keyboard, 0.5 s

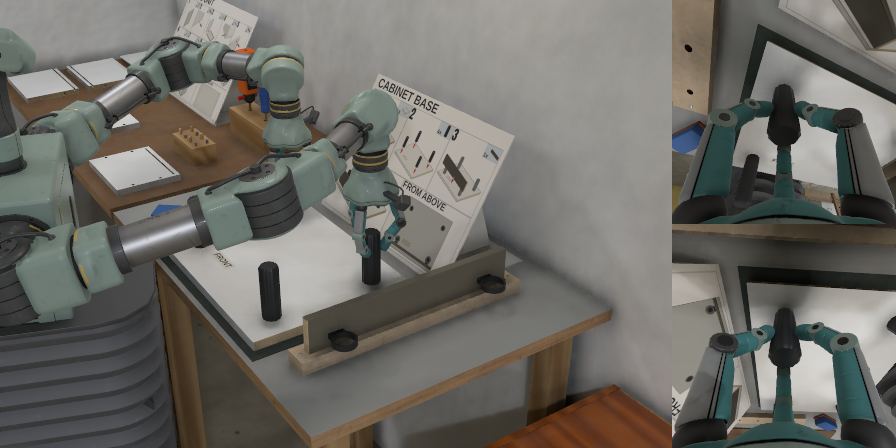R 42 759 1363, 0 100 0, -100 0 -7, 27, tips 0 -20 147, 19 11 146, -19 10 146. L -113 762 1620, 0 100 -1, 100 0 -10, 27, tips 0 21 146, 19 -11 146, -19 -11 145. Base. Camera 858, -1 47 88, 100 3 0

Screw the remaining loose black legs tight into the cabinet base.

R> s1 e59 x15 L> f1 e59 x15 thumb 0 5 3 index 5 -2 5 middle -5 -3 4
